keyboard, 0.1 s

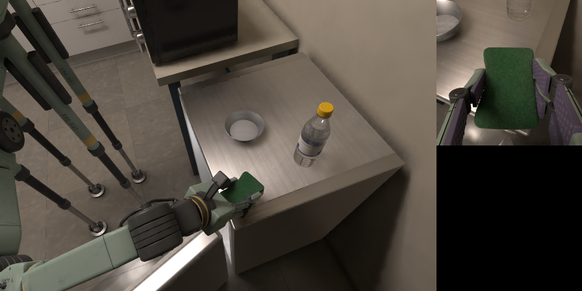R 23 548 239, 57 63 52, 68 0 -74, 53. Camera 1491, -5 83 56, 100 6 0

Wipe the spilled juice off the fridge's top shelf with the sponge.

> x6
